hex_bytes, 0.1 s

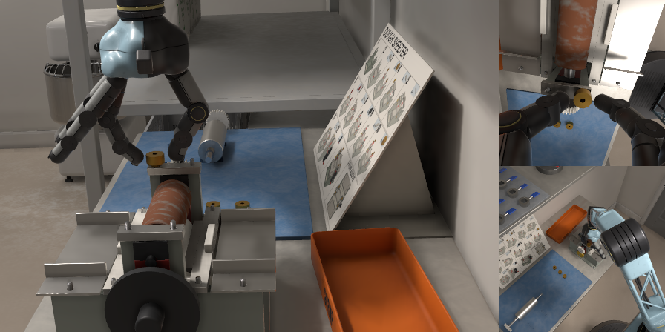R -140 308 917, 1 100 1, -100 1 -8, 32, tips 0 -28 176, 30 123 158, 0 27 178, -30 125 157. Camera 503, -1 35 94, 100 4 0

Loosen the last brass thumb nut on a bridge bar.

801800800805800887D438008197FF8008008008007E1800800800800
